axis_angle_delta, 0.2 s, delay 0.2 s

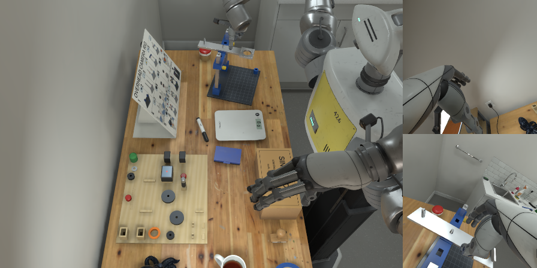R 248 -641 256, 11 -5 -99, -43 -90 0, 49, tips 13 18 134, 26 83 135, 7 84 136, -11 43 71. L 383 287 659, 49 3 -87, -87 -1 -49, 104, tips 9 10 133, 25 -112 135, 6 -113 135, -11 -113 131. Base. Camera 571 541 1229, -9 -58 -81, -99 16 0

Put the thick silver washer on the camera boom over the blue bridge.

right position: 0.1 -0.1 0.9; gripper: 4.9; thumb: 0.0 0.0 0.0; index: 0.0 0.0 0.0; middle: 0.0 0.1 0.0; ring: 0.0 0.0 0.0
left position: 0.1 0.0 0.0
base: 0.0 0.0 0.0
